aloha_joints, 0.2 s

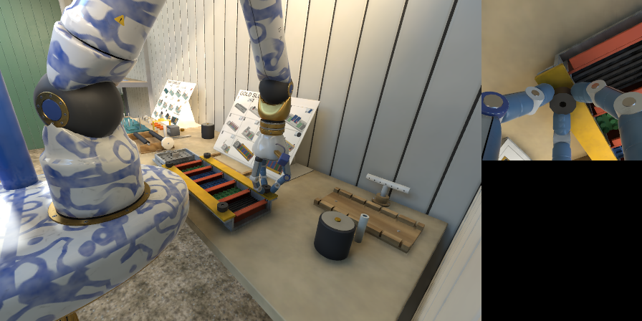R joints 47 30 40 126 -35 34 -103, 416 -78 65, 1 0 -100, -53 85 0, 20, tips 0 -17 146, 16 9 146, -16 9 146. Torso joints 578. Base. Camera 28 -426 348, 60 71 -38, 77 -63 4
[0.826, 0.529, 0.703, 2.207, -0.612, 0.594, -1.796, 0.14, 0.000, -0.017, 0.146, 0.016, 0.009, 0.146, -0.016, 0.009, 0.146, 0.578, 0.000, 0.000, 0.000]

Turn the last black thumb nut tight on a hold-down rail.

[0.783, 0.510, 0.655, 2.207, -0.566, 0.581, -1.641, 0.04, 0.000, -0.008, 0.142, 0.004, 0.002, 0.141, -0.006, 0.004, 0.141, 0.578, 0.000, 0.000, 0.000]
